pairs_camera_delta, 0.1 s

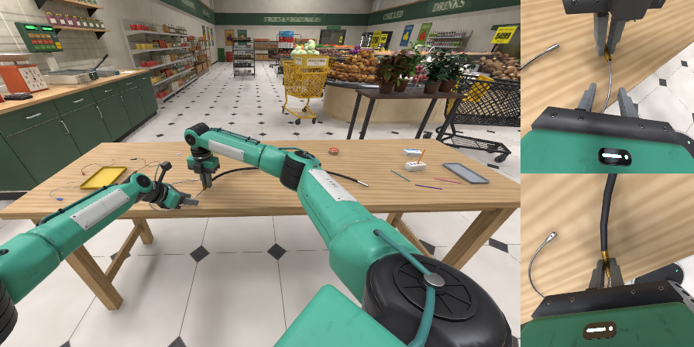R -213 42 814, 0 84 55, 96 15 -24, 11. L -259 97 761, 50 26 83, 74 37 -56, 42. Camera 526, 0 -84 -54

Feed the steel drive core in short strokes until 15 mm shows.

R: position x=+0 y=+0 z=+0 rotation rx=+0.1 ry=-0.1 rz=-0.1 grip=-11 | L: position x=-18 y=+13 z=-9 rotation rx=+0.9 ry=+4.8 rz=+1.9
